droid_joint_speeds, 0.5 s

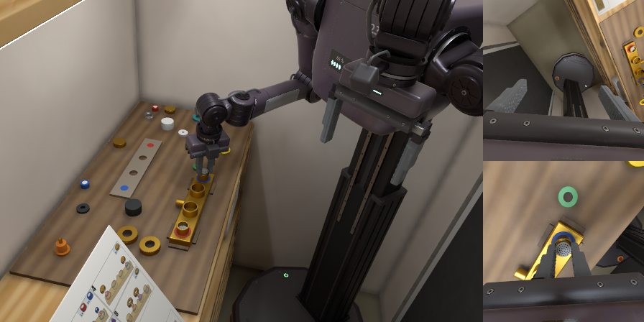R joints -27 9 -4 122 18 -95 86, 310 -263 71, -1 -8 -100, -99 11 0, 22. L joints 166 47 -132 126 -83 48 164, 354 230 481, 0 0 -100, 19 -98 0, 110. Torso joints 885. Base. Camera 786 507 809, -49 -62 -61, -83 54 11

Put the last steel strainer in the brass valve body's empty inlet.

[0.00, 0.00, 0.00, 0.00, 0.00, 0.00, 0.00, 0.66, 0.00, 0.00, 0.00, 0.00, 0.00, 0.00, 0.00, 0.00, 0.000, 0.000, 0.000, 0.000]
